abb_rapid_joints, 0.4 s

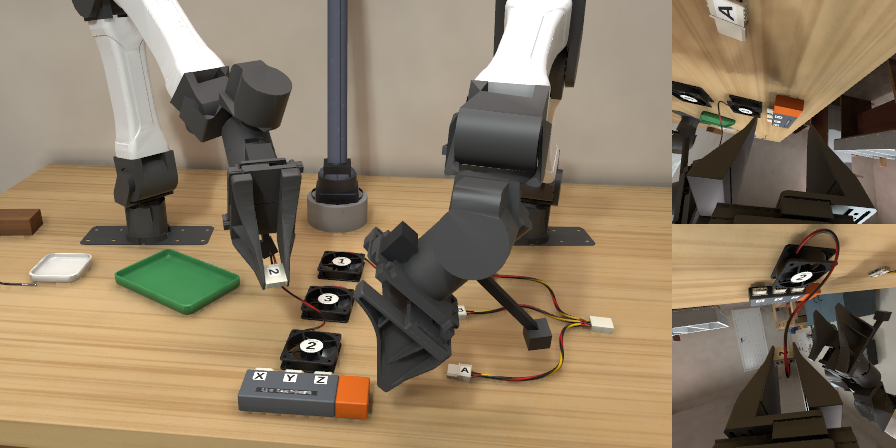R joints 46 -8 141 -16 117 13, 380 -67 900, 88 26 -40, -29 96 0, 23. L joints 22 39 70 60 50 -70, 466 55 856, -10 -66 -75, 99 -12 -3, 66. Camera 1000 4 1240, -91 -1 -41, -1 100 0
T_ROB_R: MoveAbsJ [46.0,-7.9,140.9,-16.1,116.7,12.6], vmax, fine, tool0;
T_ROB_R: g_MoveTo 22.8;
T_ROB_L: MoveAbsJ [21.6,39.2,70.1,59.6,49.7,-70.5], vmax, fine, tool0;
T_ROB_L: g_MoveTo 65.7;

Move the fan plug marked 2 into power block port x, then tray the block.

T_ROB_R: g_MoveTo 12.8;
T_ROB_L: MoveAbsJ [22.2,39.6,69.3,58.7,50.1,-68.8], vmax, fine, tool0;
